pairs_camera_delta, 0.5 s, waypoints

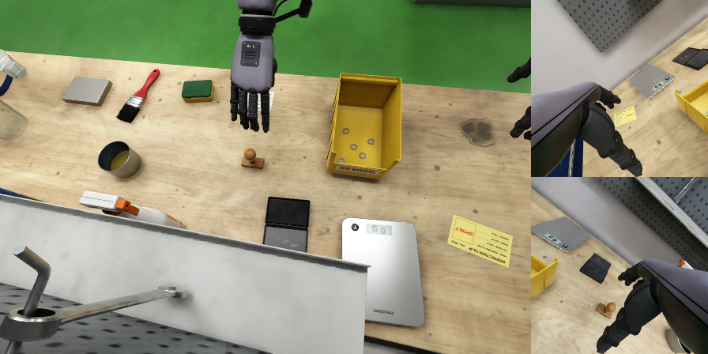R 1 -158 547, 9 38 92, -19 92 -35, 96, tips 15 -12 123, 26 105 124, 5 106 125, -16 106 122, -40 102 103. L 440 -128 436, 9 38 92, 19 -92 35, 96, tips 15 12 123, 26 -105 124, 5 -106 125, -16 -106 122, -40 -102 103. Base. Camera 647, -9 -38 -92

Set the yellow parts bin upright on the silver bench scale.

base forward=+12 left=-9 turn_left=-2.8
